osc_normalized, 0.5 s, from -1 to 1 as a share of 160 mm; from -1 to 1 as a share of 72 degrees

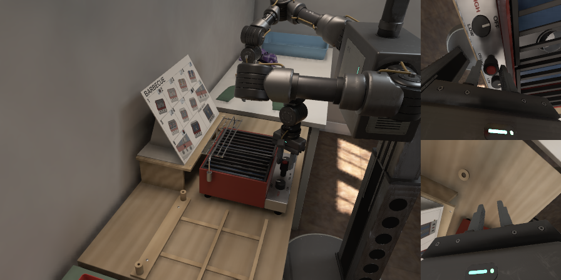R 448 -351 192, 0 0 -100, -87 -50 0, 29. L 298 52 125, 0 0 -100, 77 -64 0, 39. Base. Camera 476 1084 859, 8 -84 -53, -99 -11 2

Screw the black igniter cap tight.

[0.000, 0.000, 0.000, 0.000, 0.000, 0.000, 0.48, -0.003, -0.001, -0.003, -0.001, -0.001, 0.186, 0.31, 0.000, 0.000, 0.000]
